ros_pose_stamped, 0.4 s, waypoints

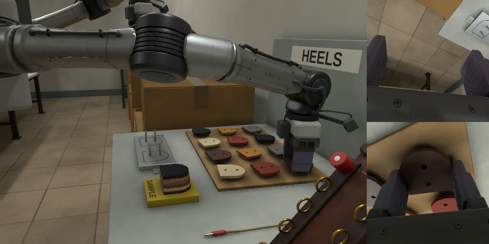R 597 -588 812, 0 0 -100, -55 -84 0, 57. L 447 -40 1083, 0 0 -100, 0 -100 0, 94. Base. Camera 63 -974 1091, 49 82 -30, 86 -51 0
right_pose: {position: {x: 0.5967, y: -0.5880, z: 0.8119}, orientation: {x: 0.959, y: -0.285, z: -0.001, w: 0.000}}
right_gripper: {position: 0.0565}
left_pose: {position: {x: 0.4471, y: -0.0404, z: 1.0830}, orientation: {x: -1.000, y: 0.000, z: 0.000, w: 0.000}}
left_gripper: {position: 0.0940}
base: {forward: 0.0000, left: 0.0000, turn_left: 0.000}

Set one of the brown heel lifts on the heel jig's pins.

right_pose: {position: {x: 0.5328, y: -0.5388, z: 0.8519}, orientation: {x: 0.960, y: -0.280, z: 0.000, w: 0.000}}
right_gripper: {position: 0.0470}
left_pose: {position: {x: 0.4469, y: -0.0407, z: 1.0828}, orientation: {x: -1.000, y: 0.000, z: 0.000, w: 0.000}}
base: {forward: 0.0001, left: 0.0002, turn_left: 0.000}
